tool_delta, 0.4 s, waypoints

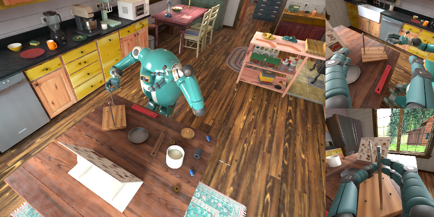R -355 783 1053, -5 -1 -100, -100 -1 5, 7, tips 0 -13 144, 12 12 146, -12 12 147. L -46 630 942, -90 42 10, 6 -11 99, 126, tips 0 75 145, 12 -74 147, -12 -74 147. Base. Camera 1898, 2 67 74, 100 -3 0

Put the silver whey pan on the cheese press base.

R518515454500499500533t500484501i500516500m500516500 L430424571505450504500 B500500500
